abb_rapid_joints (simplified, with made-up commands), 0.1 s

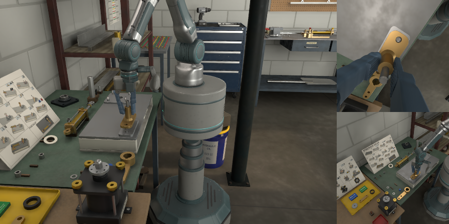R joints -64 25 115 -1 40 -42, 245 430 970, 0 -1 -100, -96 -28 0, 25. Torso joints 207. Base. Camera -32 1458 1441, 11 -91 -41, -99 -12 0
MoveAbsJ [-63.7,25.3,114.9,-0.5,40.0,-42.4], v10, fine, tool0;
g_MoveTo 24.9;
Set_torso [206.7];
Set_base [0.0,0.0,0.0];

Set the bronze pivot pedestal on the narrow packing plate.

MoveAbsJ [-63.8,25.7,115.0,-0.8,39.5,-42.1], v30, fine, tool0;
g_MoveTo 0.0;
Set_base [0.1,0.0,0.0];
